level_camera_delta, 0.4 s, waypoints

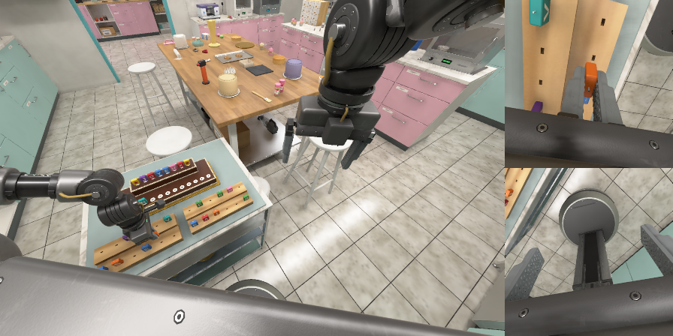R 129 252 236, 0 100 0, 99 0 -13, 110. L -370 642 213, 0 100 0, 50 0 -86, 11. Camera 751, 0 77 64, 100 0 0

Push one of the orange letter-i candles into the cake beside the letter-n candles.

R500500501500500500500 L424464648500500500489
